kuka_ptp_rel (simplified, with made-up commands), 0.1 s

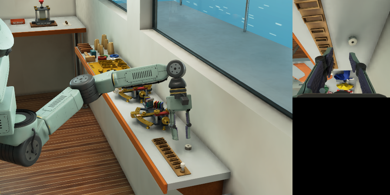R joints -52 102 80 72 59 95 66, 803 61 69, -1 -40 -92, 100 -2 -1, 38. Torso joints 586. Base. Camera 343 -1206 776, 23 89 -38, 97 -24 1

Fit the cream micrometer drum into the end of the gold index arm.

PTP_REL {A1 -1.13, A2 -0.79, A3 0.11, A4 0.75, A5 0.49, A6 -3.00, A7 -3.43}
